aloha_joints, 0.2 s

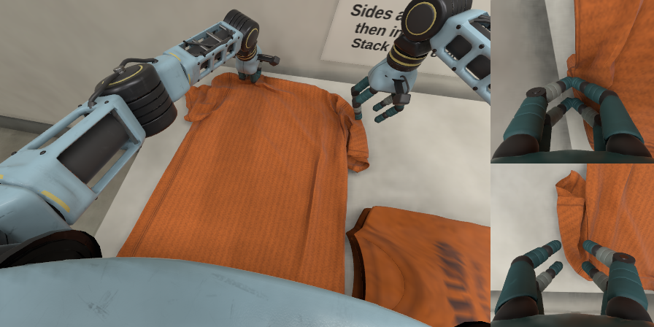R joints 79 37 -73 79 79 -99 -52, 554 -205 896, 0 0 -100, -4 100 0, 30, tips 19 -23 131, 19 23 131, -19 23 131, -19 -23 131. L joints 75 4 -72 30 58 -57 20, 731 114 817, 48 -7 -88, -87 12 -48, 0, tips 18 5 130, 19 -5 131, -19 -5 132, -19 5 131. Torso joints 626. Base. Head 12 60. Camera 119 13 1308, 48 10 -87, 20 -98 0
[1.302, 0.075, -1.256, 0.526, 1.020, -0.998, 0.341, 0.00, 0.018, 0.005, 0.130, 0.019, -0.005, 0.131, -0.019, -0.005, 0.132, -0.019, 0.005, 0.131, 1.380, 0.640, -1.271, 1.382, 1.380, -1.721, -0.903, 0.27, 0.019, -0.023, 0.131, 0.019, 0.023, 0.131, -0.019, 0.023, 0.131, -0.019, -0.023, 0.131, 0.626, 0.000, 0.000, 0.000, 0.202, 1.051]

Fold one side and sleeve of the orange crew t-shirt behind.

[1.300, 0.071, -1.256, 0.517, 1.021, -0.993, 0.337, 0.00, 0.018, -0.014, 0.119, 0.019, 0.026, 0.109, -0.019, 0.027, 0.110, -0.019, -0.026, 0.110, 1.388, 0.653, -1.305, 1.428, 1.378, -1.720, -0.858, 0.35, 0.019, -0.028, 0.131, 0.019, 0.028, 0.131, -0.019, 0.028, 0.131, -0.019, -0.028, 0.131, 0.627, 0.000, 0.000, 0.000, 0.201, 1.051]
